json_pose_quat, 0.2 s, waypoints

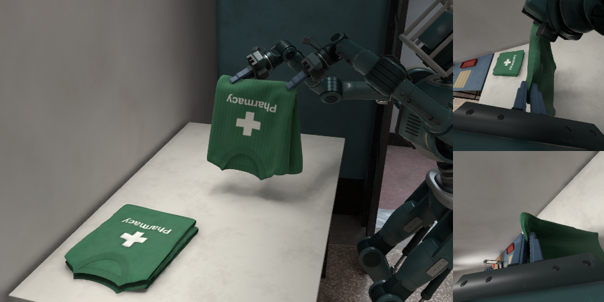R 721 -35 1213, 84 31 -45, -18 -62 -76, 8. L 532 21 1215, 76 18 -63, -26 -81 -53, 9. Base. Camera 624 1528 1658, 7 -91 -41, -100 -8 -1
{"right": {"position": [0.721, -0.035, 1.213], "rotation": [0.333, -0.805, 0.279, -0.403], "gripper": 0.008}, "left": {"position": [0.532, 0.021, 1.215], "rotation": [0.203, -0.872, 0.235, -0.378], "gripper": 0.009}, "base": [0.000, 0.000, 0.000]}

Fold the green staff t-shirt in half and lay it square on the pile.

{"right": {"position": [0.741, -0.011, 1.215], "rotation": [0.378, -0.776, 0.301, -0.405], "gripper": 0.005}, "left": {"position": [0.554, 0.049, 1.218], "rotation": [0.206, -0.871, 0.237, -0.379], "gripper": 0.008}}
